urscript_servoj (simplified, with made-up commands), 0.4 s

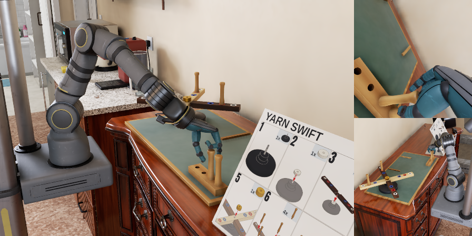R joints 21 20 -44 105 70 41 -110, 374 -389 101, 7 -33 -94, 99 -5 9, 20, tips 13 17 105, 12 63 106, 6 37 62. Torso joints 592. Base. Camera -118 -1275 565, 38 86 -33, 91 -41 -2
servoj([0.3714, 0.3421, -0.7739, 1.8311, 1.2154, 0.7079, -1.9263])
rq_move(190)
set_thumb([0.013, 0.017, 0.105])
set_index([0.012, 0.063, 0.106])
set_middle([0.006, 0.037, 0.062])
set_torso([0.592])
set_base([0.000, 0.000, 0.0000])

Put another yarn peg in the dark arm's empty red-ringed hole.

rq_move(225)
set_thumb([0.013, 0.024, 0.105])
set_index([0.013, 0.052, 0.106])
